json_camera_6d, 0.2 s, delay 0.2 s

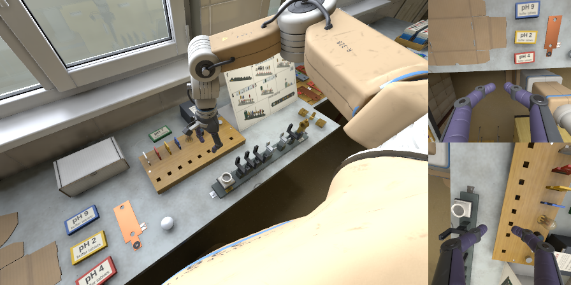R -22 6 643, 0 63 78, -69 -56 46, 43, tips 0 -31 146, 0 29 146. L -418 295 280, 1 63 77, 82 -45 36, 14, tips 0 16 146, 0 -15 147. Base. Head -35 51. Camera 652, 0 -62 -78
{"right": {"position": [-0.022, 0.006, 0.643], "rotation": [-0.723, 0.537, -0.434, -0.691, -0.559, 0.459], "gripper": 0.043, "thumb": [0.000, -0.031, 0.146], "index": [0.000, 0.029, 0.146]}, "left": {"position": [-0.418, 0.295, 0.280], "rotation": [-0.576, -0.629, 0.522, 0.817, -0.449, 0.362], "gripper": 0.014, "thumb": [0.000, 0.016, 0.146], "index": [0.000, -0.015, 0.147]}, "base": [0.000, 0.000, 0.000], "head": [-0.616, 0.894]}

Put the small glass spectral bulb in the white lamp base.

{"right": {"position": [-0.050, 0.011, 0.667], "rotation": [-0.700, 0.555, -0.450, -0.714, -0.547, 0.436], "gripper": 0.046, "thumb": [0.000, -0.032, 0.146], "index": [0.000, 0.030, 0.147]}, "left": {"position": [-0.418, 0.295, 0.280], "rotation": [-0.577, -0.629, 0.522, 0.817, -0.449, 0.362], "gripper": 0.015, "thumb": [0.000, 0.016, 0.146], "index": [0.000, -0.015, 0.147]}, "base": [0.000, 0.000, 0.000], "head": [-0.616, 0.894]}
